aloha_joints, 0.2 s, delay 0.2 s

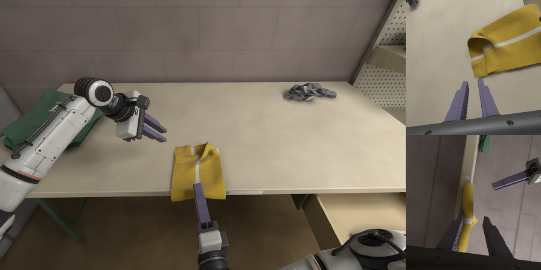R joints 47 15 -114 95 -50 -90 23, 485 14 838, 98 19 1, -1 1 100, 44. L joints 55 25 -37 78 57 -79 -65, 654 135 920, 41 -40 -82, -90 -2 -44, 22. Torso joints 357. Base. Head 0 40. Camera 155 0 1336, 77 0 -64, 0 -100 0
[0.955, 0.435, -0.646, 1.355, 0.995, -1.371, -1.134, 0.17, 0.826, 0.259, -1.990, 1.660, -0.869, -1.565, 0.399, 0.35, 0.357, 0.000, 0.000, 0.000, 0.000, 0.696]

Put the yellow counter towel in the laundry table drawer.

[0.955, 0.435, -0.646, 1.355, 0.995, -1.371, -1.134, 0.17, 0.818, 0.256, -1.990, 1.643, -0.876, -1.560, 0.416, 0.30, 0.357, 0.000, 0.000, 0.000, 0.000, 0.695]
